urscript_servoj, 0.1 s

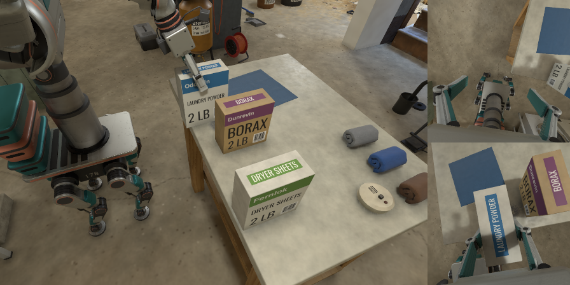R joints -21 129 26 131 111 -63 80, 494 -338 978, 34 0 -94, 0 -100 0, 69. L joints 126 16 -94 90 -99 116 -144, 492 45 1122, 0 0 -100, 0 -100 0, 144. Torso joints 245. Camera 313 -942 1380, 24 63 -74, 93 -36 -1
servoj([-0.3699, 2.2451, 0.4460, 2.2881, 1.9360, -1.0948, 1.4005]) # right
rq_move(133) # right
servoj([2.1976, 0.2798, -1.6455, 1.5729, -1.7214, 2.0227, -2.5206]) # left
rq_move(0) # left
set_torso([0.245])

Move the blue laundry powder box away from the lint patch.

servoj([-0.3162, 2.2528, 0.4574, 2.2731, 2.0284, -1.1311, 1.3632]) # right
rq_move(139) # right
servoj([2.1987, 0.2829, -1.6438, 1.5780, -1.7211, 2.0225, -2.5179]) # left
